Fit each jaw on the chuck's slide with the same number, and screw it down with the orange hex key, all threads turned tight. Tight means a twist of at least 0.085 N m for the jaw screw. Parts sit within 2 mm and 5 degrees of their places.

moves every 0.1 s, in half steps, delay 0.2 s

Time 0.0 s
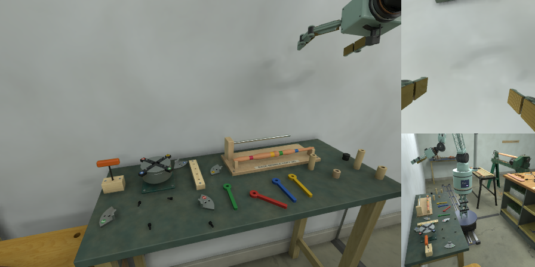C524 R622505449492544589401484499176e664358349

hold
B504500500
B513500500
B526500500
B538500500
B548500500
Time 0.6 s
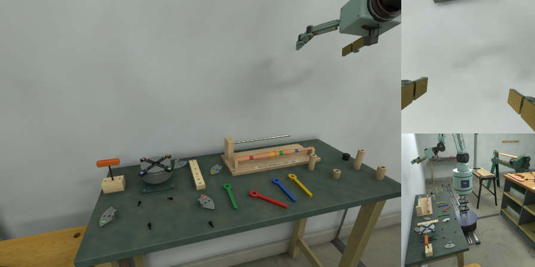C524 R619505449492544589401484499176e662358348

B555500500
B559500500
B560500500
B557500500
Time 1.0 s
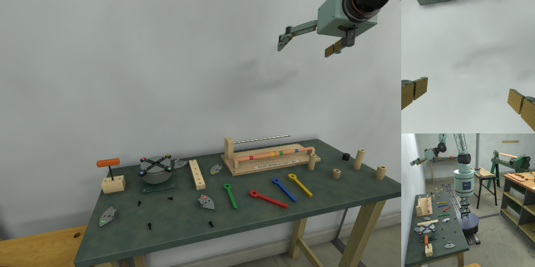C524 R598505445492544589401484499176e644358344

B551500500
B542500500
B531500500
B518500500
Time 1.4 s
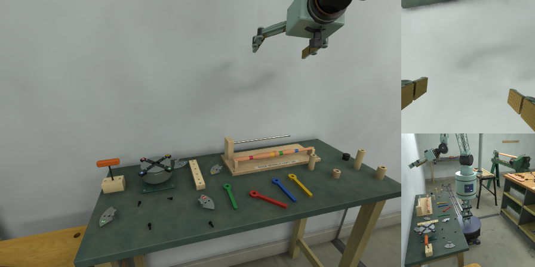C524 R575505440492544589401484499176e619358340

hold
hold
hold
hold
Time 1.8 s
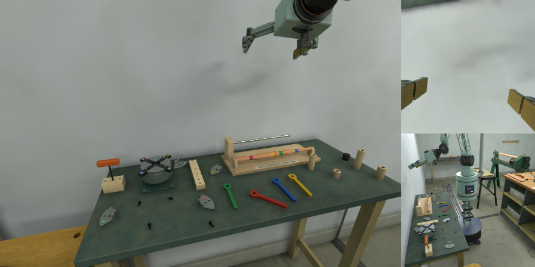C524 R568505439493544589401484500176e610358338

hold
hold
R508494499500502498500
R516484500499506494500
R532470499499510490500
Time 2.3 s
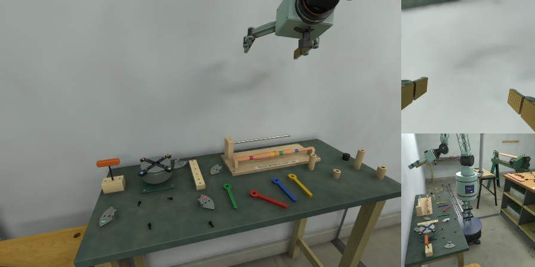C524 R569505439492544589401484499176e611358338

R544462495497516488500
R555458484490520485500
R554458474484522482500
R542466461478520484500
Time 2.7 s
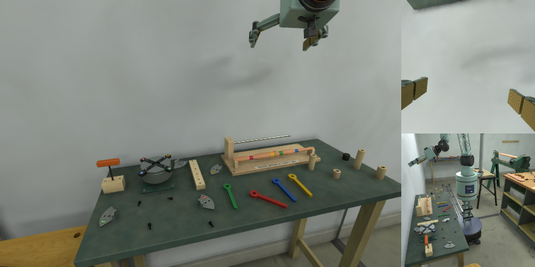C524 R576498438503546589401492508176e617355333

R523478453472516487500
R498492444467510489500
R472502441461506494500
R441512440458500498500
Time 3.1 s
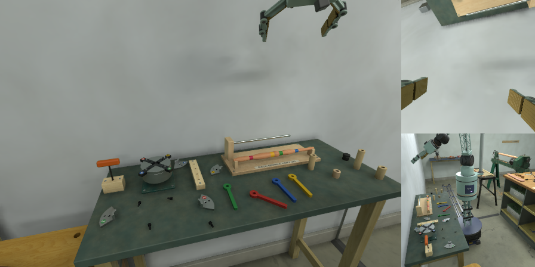C524 R584492429519559578402505520176e629350323

R413516439456496503500
R391518441456490507500
R377518445459486510500
R370516453463482512500
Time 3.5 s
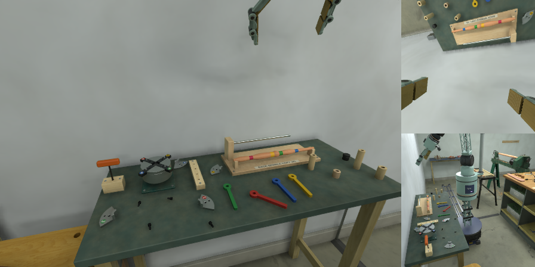C524 R570494416519579558402511516176e631349320

R367514458467482516500
R365512462470482517500
R368510466472480519500
R366506468474480521500
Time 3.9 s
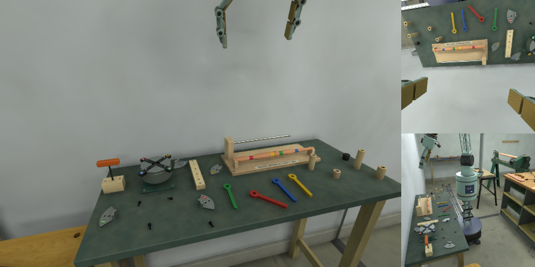C524 R542497406507592539400507503176e622352324

R364504470478480520500
R366502472480480522500
R373502475482482522500
R393498479484484522500
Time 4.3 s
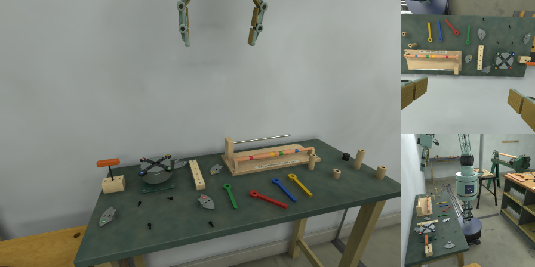C524 R514498400493597524401496489176e611356330

R412498483488486519500
R441498490492492515500
R465500494495496511500
R484500498
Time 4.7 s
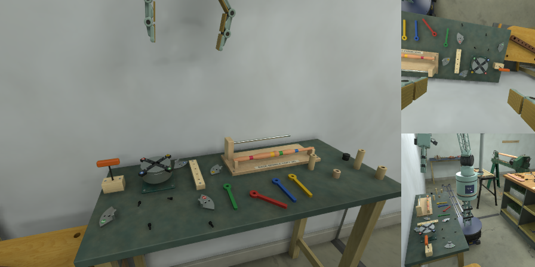C524 R493497396481597513403484480176e602360334

R496500498498498504500
hold
R500500500
R500500500500500502500
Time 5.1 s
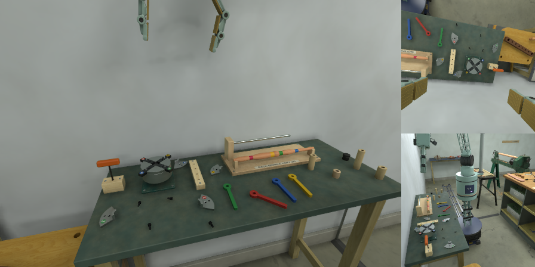C524 R490497395478597511404480479176e600361335

R500506500
R500516502e500516500
R498528502e500532500
R500540500e500542500
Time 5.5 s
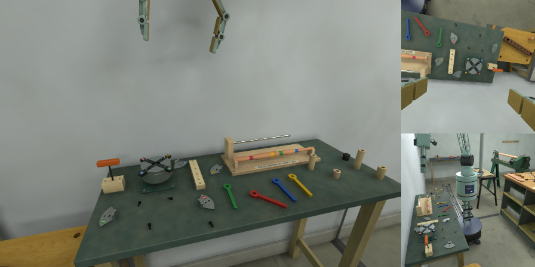C524 R490498395477597511404479479176e601361335

R500546500e498542500
R500552500e496544502
R500548500e498544500
R500546500e500544500
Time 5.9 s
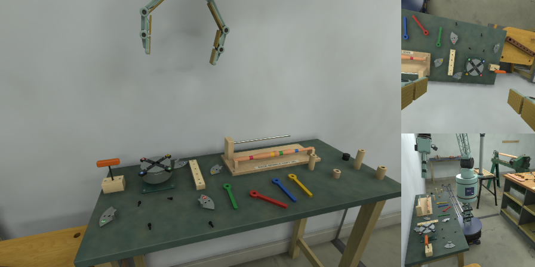C524 R490507395477597511404479479176e601369335

R500542500e500542500
R500540500e500540500
R500536500e502540500
R500538498e502542500
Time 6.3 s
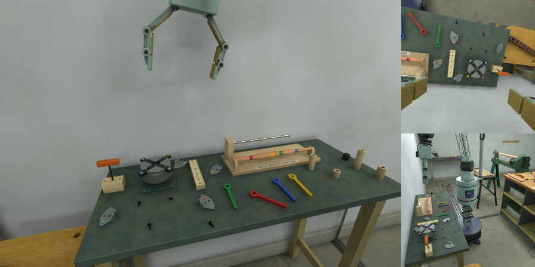C524 R489517395477597511404479479176e600378335

R500544500e500544500
R500548500e498544500
R500544500e500542500
R500540500e500542500
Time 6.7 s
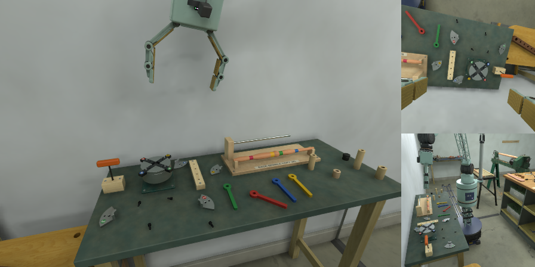C524 R490526395477597511404479479176e600387335

R500540500e502542500
R500542500e500542500
R500542500e500542500
R500540500e502542500
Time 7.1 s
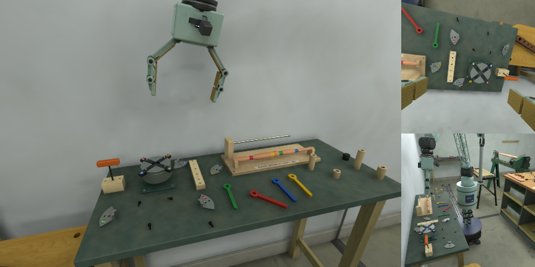C524 R490535395477597511404479479176e600396335

R500534500e504542498
R500524500e506534497
R500512500e504518498
hold
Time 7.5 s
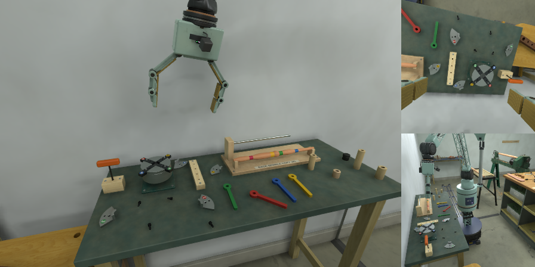C524 R490543395477597511404479479176e601405335

hold
hold
hold
R502500500500500500460
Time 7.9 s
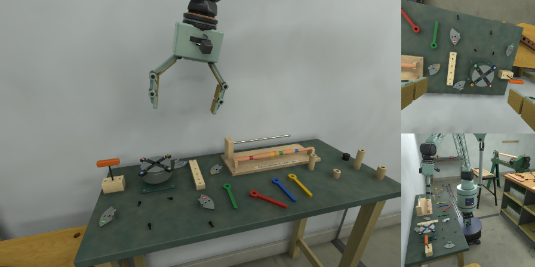C524 R490544395477597511404479479176e601408335

R504490502500500500460
R508486503500504500460
R528514513498516504460
R549556523497526506460
R561580530494532505460
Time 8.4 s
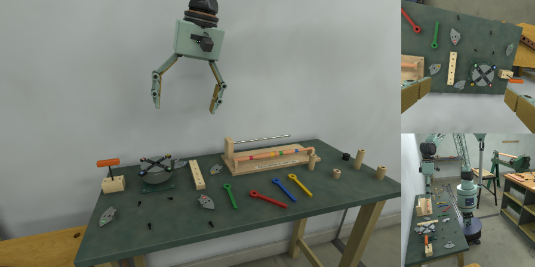C524 R490542396477597512404479480158e602407334

R561586530492532501460
R560586530489532495460
R558588530487532489460
R553586529486532483460
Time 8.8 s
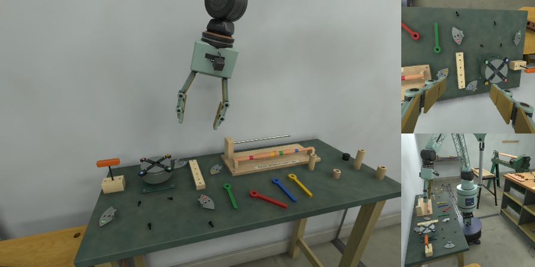C524 R502557401476596513403475502100e604407338

R551586529484532478460
R547586529483530474460
R543588528487526475473
R528592515492516483500
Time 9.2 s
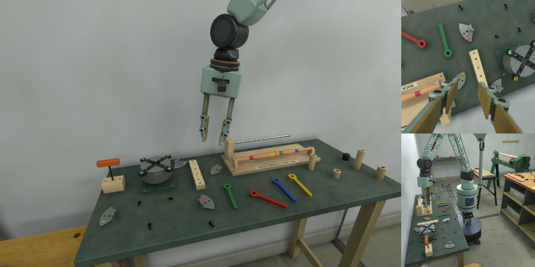C524 R514575407488599506405486528042e596414350

R511590505
R500570500
R500542500
R500516498
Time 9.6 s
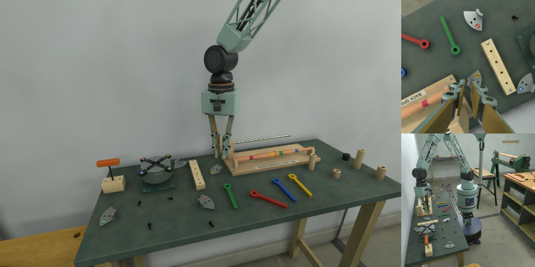C524 R520595411500600499408501540015e584425362

R500506500
hold
hold
hold
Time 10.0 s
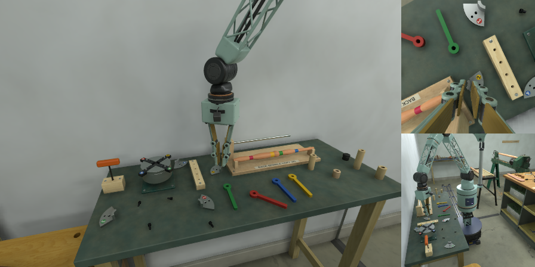C524 R520601411500600500408500540015e582427363

R500506498
R498514498
R498526498
R498532498500502500500
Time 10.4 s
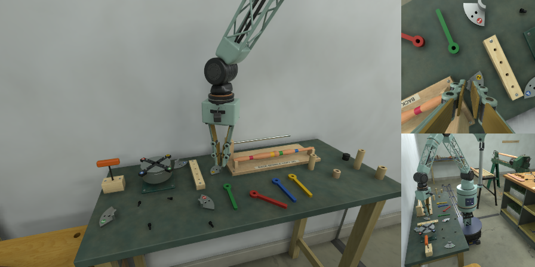C524 R520601411500600500408500540015e581427363

R498528498
R498518498
hold
R500502500
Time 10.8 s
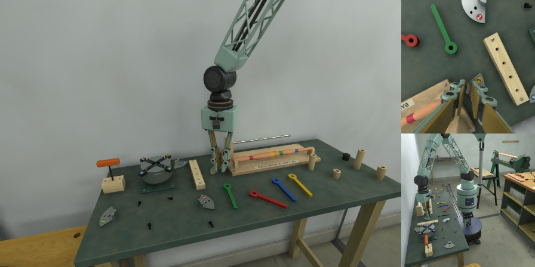C524 R519607410500600500409500541015e578430365

R500500500
R500500500500500500485
hold
R500500500
hold
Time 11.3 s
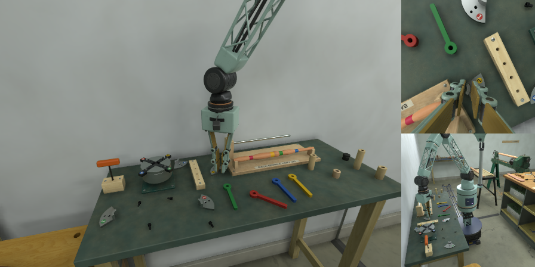C524 R519608410500600500409500541015e578431366

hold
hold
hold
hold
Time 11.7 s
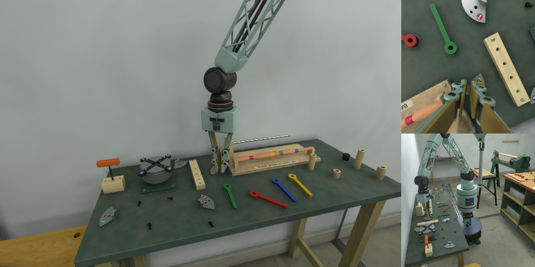C524 R519608410500600500409500541009e578431366

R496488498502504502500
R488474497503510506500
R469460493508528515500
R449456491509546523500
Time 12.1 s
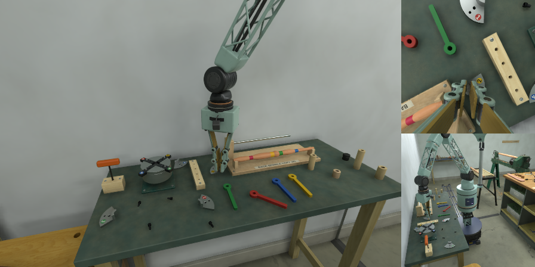C524 R519606410499600501410499543009e578430365

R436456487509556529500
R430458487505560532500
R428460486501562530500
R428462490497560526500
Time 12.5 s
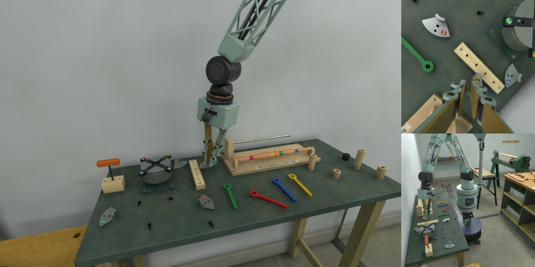C524 R508598408484598510431482570011e582424358

R426464490490558521500
R425466490486558516500
R423468490483560508500
R421470490480560502500
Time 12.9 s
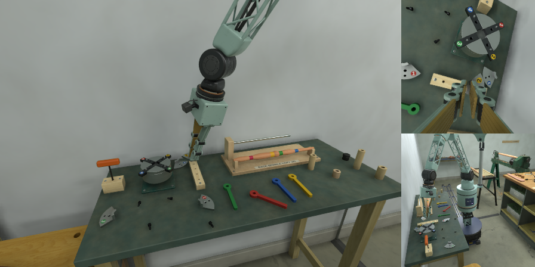C524 R492589406474595516472477593009e582422351

R419470491477562496500
R417472493475564491500
R417482493476562484500
R421494494478558480500
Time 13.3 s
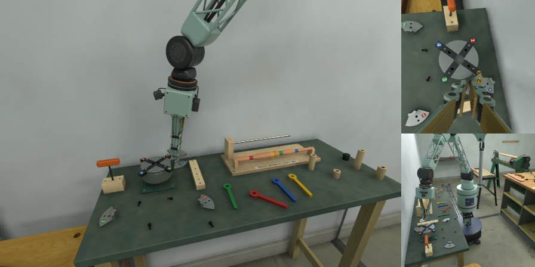C524 R475582404483598511518492598009e574427350

R439508496484544484500
R464522500491526491500
R486522499498512498500
hold
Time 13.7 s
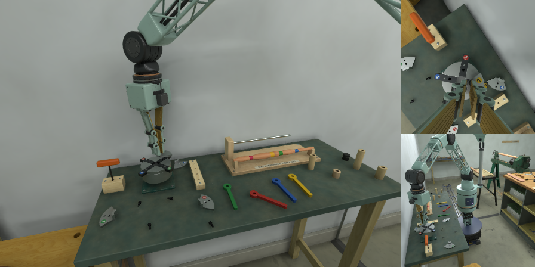C524 R460582403500600500553500585009e556443355

hold
hold
hold
hold
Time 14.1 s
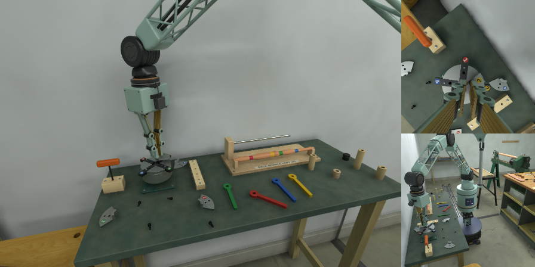C524 R459584403500600500555500583009e553446356

R500502498
R500504498
R500508500
R500512500
R500514500
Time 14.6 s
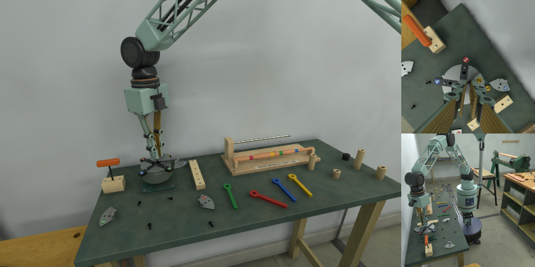C524 R459585403500600500555500583009e553446356

R500514498
R500510500
R500512498
hold
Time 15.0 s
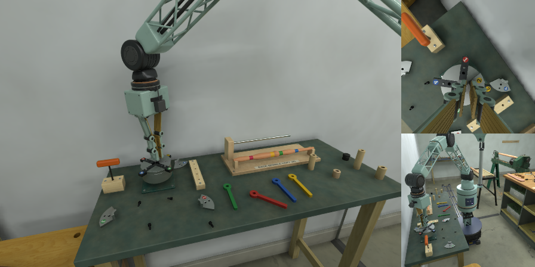C524 R459586403500600501555499583009e553447356

hold
R500506500
R500500500500500500510
R500498500500500500507
hold
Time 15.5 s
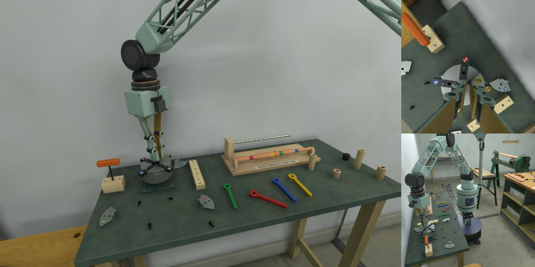C524 R459586403501600500555499583009e553447356

hold
R500498500
R500486500
R502472502500498500508
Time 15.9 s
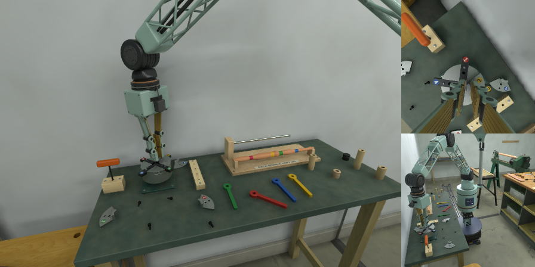C524 R459586403500600500555499583016e553447356

R507462509509482505500
R514466523517464508500
R523476532523448510500
R525496542529436507500
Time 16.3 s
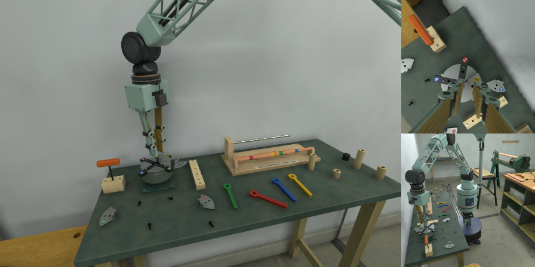C524 R460580404498600504548497588024e555444355

R527508545530430497500
R525512548527428487500
R523520550519428474500
R521528550512432463500
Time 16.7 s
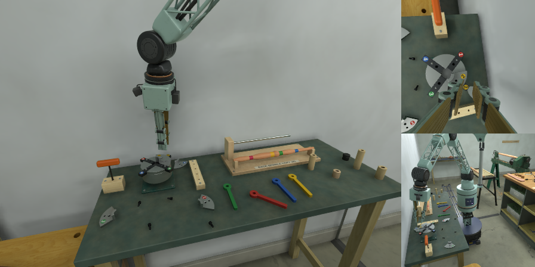C524 R466579413490597520502480598024e563435351

R517538548503438455500
R515548547497444452500
R512560539493454456500
R509570529494466462500
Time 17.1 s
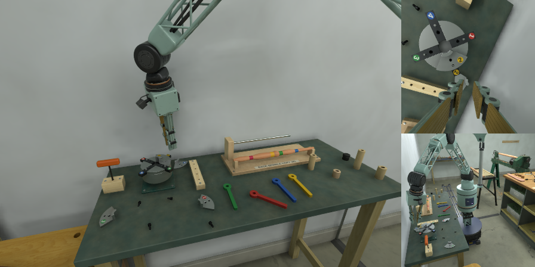C524 R470586423505597523450482585024e558442356

R508560517495480476500
R503542508499492490500
R502516502
hold
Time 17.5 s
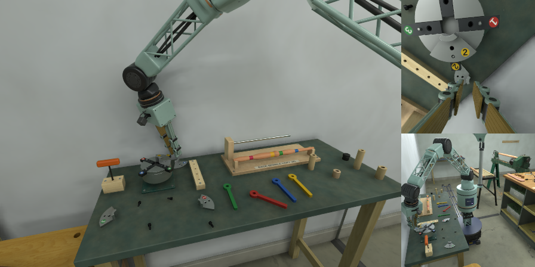C524 R472598429522595520430501572024e545459363

R500500500
hold
hold
hold
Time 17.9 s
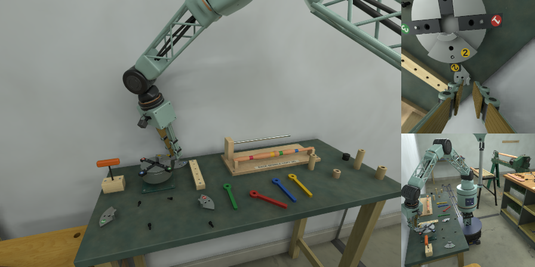C524 R472600429522595521430500571024e544460363

R500506500
R500514498500498500500
R500526498
R500532498
R500530498
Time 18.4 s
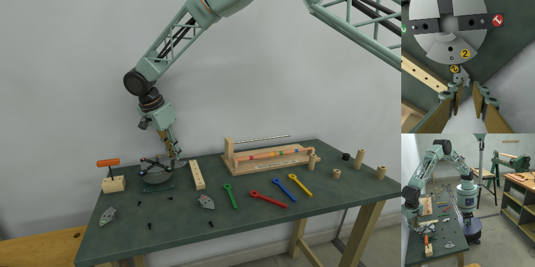C524 R472602429522595522429500571024e544461363

R500520498500498500500
hold
R500502500
hold
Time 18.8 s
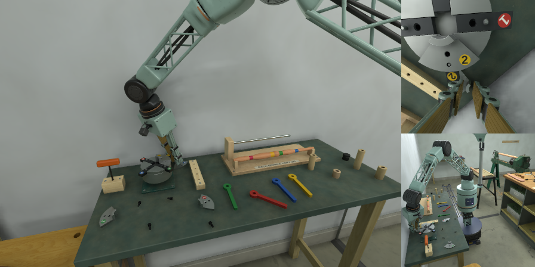C524 R472607428522595522429501570024e542464364

R500500500500500502476
hold
R500500500500500500500
hold
hold
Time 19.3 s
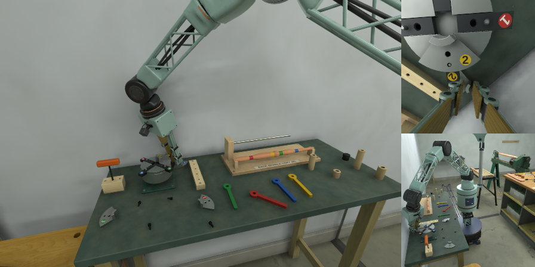C524 R472607428521595522429500570016e542463364

hold
hold
hold
hold
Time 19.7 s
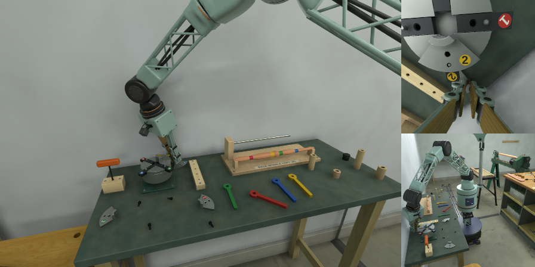C524 R472607428522595522429500570009e542463364

hold
R500484500
R500464500
R500430500
R500408498500502502500
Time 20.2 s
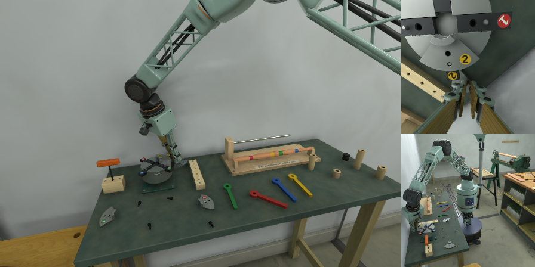C524 R472605428522595522429500570009e543463364

R497396488503512512500
R491404477509524525500
R488426463510536539500
R485448453509544547500
